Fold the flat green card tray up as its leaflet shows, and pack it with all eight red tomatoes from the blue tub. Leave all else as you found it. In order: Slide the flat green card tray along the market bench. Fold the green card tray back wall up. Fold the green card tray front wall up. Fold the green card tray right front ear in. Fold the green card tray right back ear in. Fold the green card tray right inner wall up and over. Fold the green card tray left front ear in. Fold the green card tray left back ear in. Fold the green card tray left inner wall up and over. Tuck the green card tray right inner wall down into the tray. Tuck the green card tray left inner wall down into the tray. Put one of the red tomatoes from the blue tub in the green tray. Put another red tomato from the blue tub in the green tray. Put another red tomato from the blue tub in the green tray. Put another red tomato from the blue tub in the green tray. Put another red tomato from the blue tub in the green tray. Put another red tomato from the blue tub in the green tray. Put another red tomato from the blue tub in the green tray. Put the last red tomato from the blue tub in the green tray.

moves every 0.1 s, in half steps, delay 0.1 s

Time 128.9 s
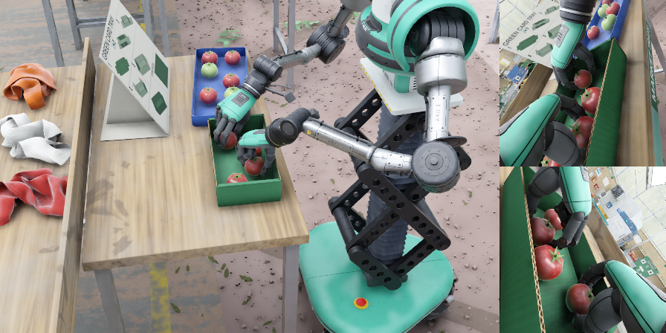C538 R481743595466594495445476420043t515518624i524575625m507575625r490543556l478542551e555718687 L498742564483598497574511434043t515483624i523425625m507425625r490458556l478458551e593697503

hold
R500500500500500500500
hold
Lt500489498m500505499r500499499
Rt502510499i500494500m499494499
hold
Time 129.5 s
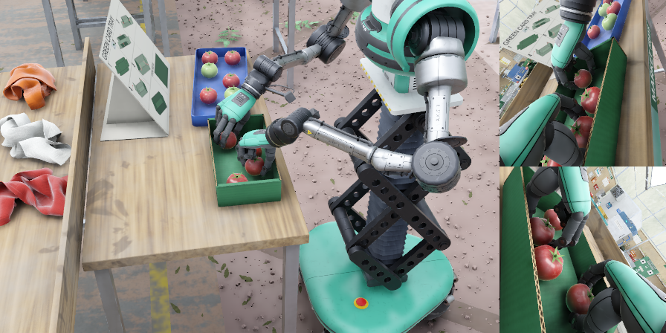C538 R481743594466594495445476420043t515517624i524575625m507575625r490543556l478542551e555718687 L498743564483599497575511434042t515483624i523425625m507425625r490458556l478458551e593697503

R500500500
R500500500
hold
Rt500510499m500495499 Lt500490499
Rt500505499i500497499m500498499 Lt500495500i500502500m500503500
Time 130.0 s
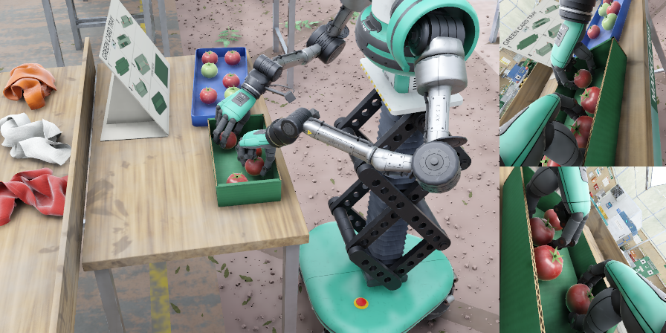C538 R481743594466594495445476420043t516517624i524575626m506574625r490543556l478542551e555718687 L498743564483599497575511434042t515483624i524425625m507425625r490457556l478458551e593697503

Rt500500499i500501500m500501500 Lt500501500i500499500m500499500
Rt500499500
Rt500499500i500502500m500501500 Lt500501500i500498500m500498500
Rt500498500i500502500m500502500 Lt500502500i500498500m500498500
Rt500497500i500503500m500503500 Lt500503500i500497500m500497500
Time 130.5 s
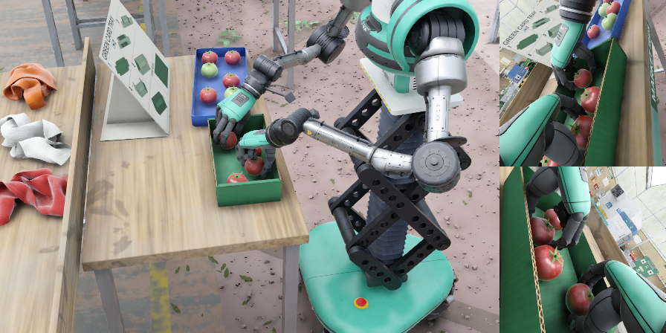C538 R481743594466594495445476420047t515515624i524577626m506576625r490543556l478542551e555718687 L498743564483599497575511434046t514484624i524423625m507423625r490457556l478458551e593697503

Rt500494500i500507500m500507500r500499502l500499503 Lt500505500i500494500m500494500r500501502l500500502
Rt500496501i500505500r500498506 Li500495500r500502506l501502505
Rr500498504l501497504 Lr500501504l500501503
Rr500497504l501499504 Lt501501500r500501507l501502505
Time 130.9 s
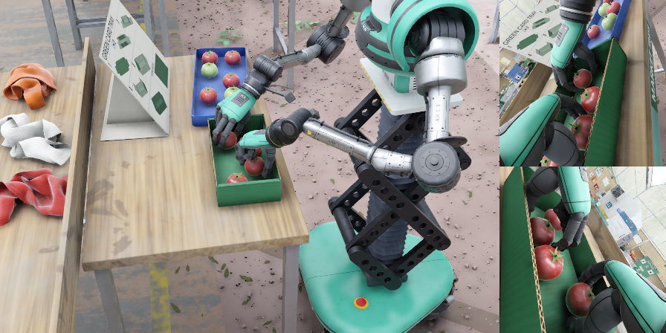C538 R481743594466594495445476420058t515510624i524583626m506583625r490542558l478541553e555718687 L498743564483599497575511434056t514489624i524418625m507418625r490459558l478459553e593697503

R500488500r500498504l500499504 L500486500
R499468502 L500466500
R498444501l500500502 L498446501r500500502l500500502
R500430500r500501502 L500436500
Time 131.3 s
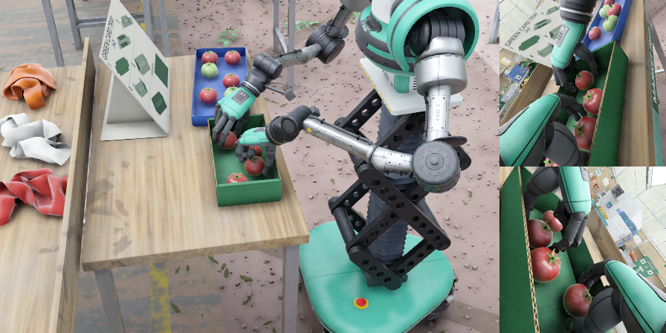C538 R481740595466594495445476420059t515510625i524583626m506584625r490539564l478539558e554718687 L498740564483599498575511434058t515490624i524417625m507417625r490460565l479461558e593696502

R500426516501500496500 L497428511
R501426543502500493500 L495424530499500498500
R500446579502500493500 L489440563
R500474605500500494500 L485470595501500498500
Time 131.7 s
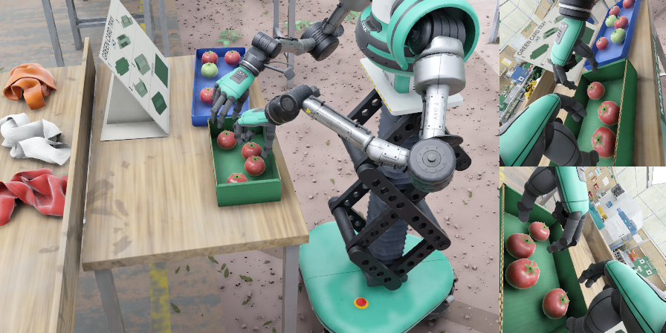C538 R481726598469595496444478420059t515510625i524583626m506584625r490540566l478539559e549715688 L497725567483599497575511435058t515490624i524417625m507417625r490460566l478461559e588695502

R501496622500500492500 L482492614501500498500
R502502626500500492500 L481500617499500498500
R504502625502500491500 L481500617499500498500
R503502623502498493500 L482500614
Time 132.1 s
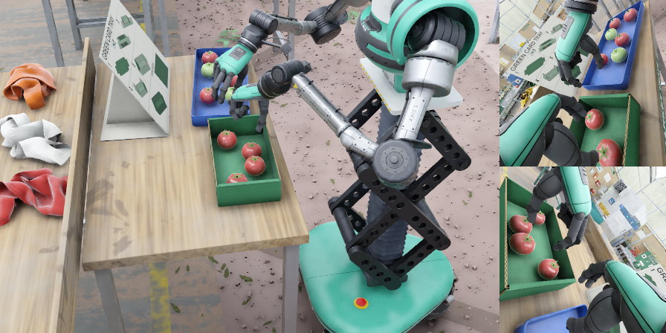C538 R481723622473596496443481420059t515510625i524583626m506584625r490540566l478539559e555709707 L493722589485599498575510435058t515490624i524417625m507417625r490460566l478461559e573703515

R501502622502500493500 L482500614501500498500
R501502622502500491500e552442573 L483502616
R501500624502500491500e553442561 L481500617
R501500624502500491500e552448550 L481500617500500500500
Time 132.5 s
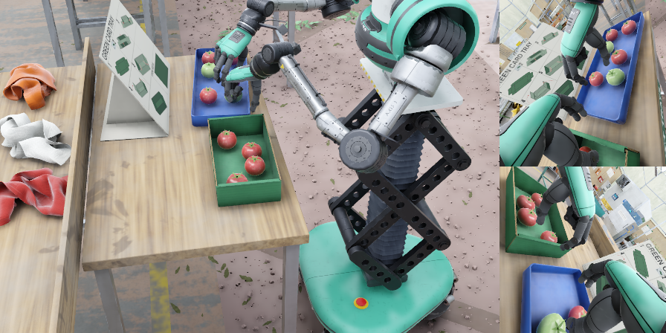C538 R481723648478598497442484420059t515510625i524583626m506584625r490540566l478539559e565698725 L489722613488599498575508435058t515490624i524417625m507417625r490460566l478461559e559707534

R501502624502500493500e551460536 L480500615
R503502623502500493500e547476521 L482502614501500498500
R501502624502500491500e540488510 L483500616e458468585
R501502624502500491500 L483500616502500499500e449444573
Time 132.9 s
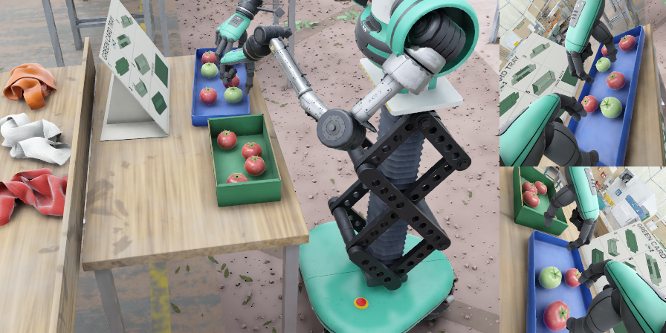C538 R482723674483599497442488419059t515510625i524583626m506584625r490540566l478539559e576689733 L485723637489599498575507434058t515490624i524417625m507417625r490460566l478461559e549706554

R501506624502500491500 L480504615502500499500e445430566
R501508624502500491500 L479510611501500498500e450424571
R502514611502500493500 L482516600e465430571
R501516591502500493500 L486518582e479438563
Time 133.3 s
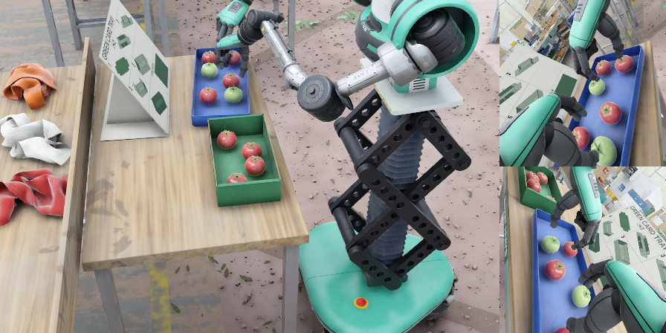C538 R482724700488599498442491419059t515510625i524583626m506584625r490540566l478539559e581688734 L481724661491600498575505434058t515490624i524417625m507417625r490460566l478461559e539692570

R502514557 L491514552504500499500e490460542
R502506524 Le496482516
R501502504
L499498496
